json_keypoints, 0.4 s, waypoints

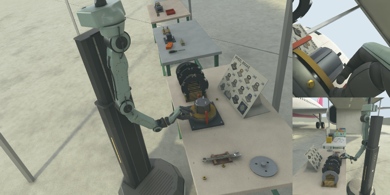R 298 300 72, 77 54 -32, 10 40 91, 6, tips 24 37 149, 22 69 149, 8 54 76, -14 52 68. Base. Camera 1037 -761 1156, -61 56 -56, 75 63 -19
{"arm": {"points": [204.8, 234.4, 111.0, 296.5, 294.5, 60.6, 299.0, 304.9, 84.1], "thumb": [24.0, 36.9, 149.3], "index": [21.6, 69.4, 149.2], "middle": [8.2, 54.3, 76.2], "ring": [-13.5, 51.7, 67.5]}, "base": [0.0, 0.0, 0.000]}

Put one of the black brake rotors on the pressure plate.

{"arm": {"points": [175.2, 272.4, 155.3, 283.2, 294.9, 105.9, 288.3, 308.7, 132.6], "thumb": [19.8, 34.6, 148.8], "index": [20.9, 76.3, 149.3], "middle": [8.2, 52.7, 88.2], "ring": [-13.5, 48.6, 79.8]}}
